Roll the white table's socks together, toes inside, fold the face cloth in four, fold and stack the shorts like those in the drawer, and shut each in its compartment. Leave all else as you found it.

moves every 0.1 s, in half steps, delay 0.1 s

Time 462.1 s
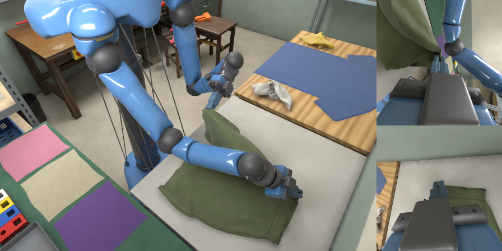C546 R585685347575567499469533411003e480669393 L515662424454545423439421491003e503695507

R489506485502498499500 L482498476
L495498494
hold
hold
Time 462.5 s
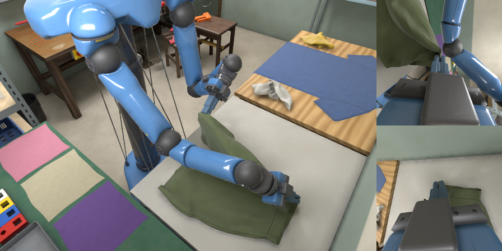C546 R583686344575566501471534411003e478669391 L512662420452546426441420488003e505695503

hold
hold
hold
hold
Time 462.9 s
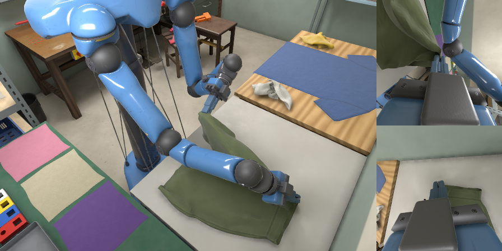C546 R583686344575566501471534411003e478669391 L512662420452546426441420488003e505695503

hold
hold
hold
hold
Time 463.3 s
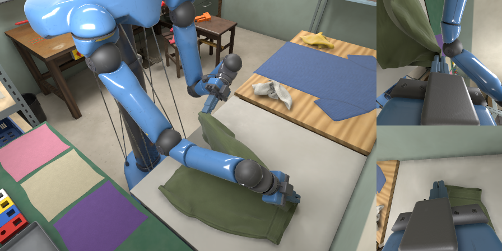C546 R583686344575566501471534411003e478669391 L512662420452546426441420488003e505695503

hold
hold
hold
hold
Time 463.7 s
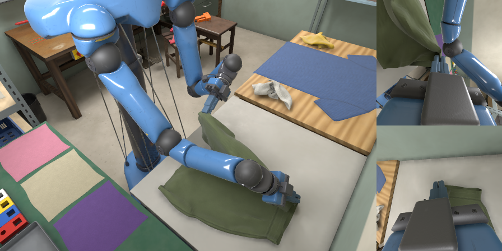C546 R583686344575566501471534411003e478669391 L512662420452546426441420488003e505695503

hold
hold
hold
R493504490504496499500 L485506483501500502500
R486510481508492497500 L472514469504498502500
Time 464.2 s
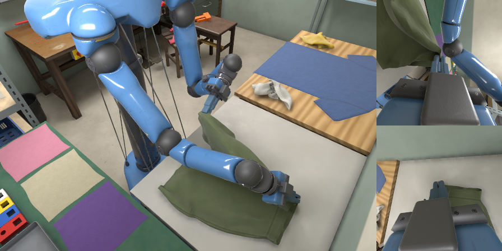C546 R583686344575566501471534411003e478669391 L512662420452546426441420488003e505695503

R483512477509492496500 L466516463506498501500
R483514477511492495500 L466514463
R485514479511490495500 L468514464503500500500
R486512481509492496500 L468516464504498502500
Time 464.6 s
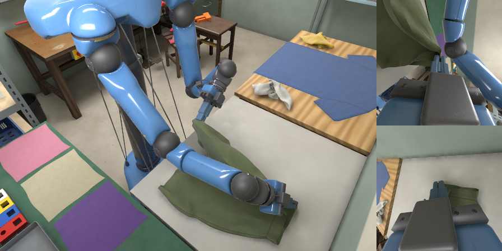C546 R580689340577564510477541412003e476668386 L505665412452548427442420485003e502695501

R487514482506494498500 L470520465504498502500
R488518487504496499500 L472524469504500502500
R488518487503496498500 L473526470504500502500
R489518485503496498500 L473526470504500502500
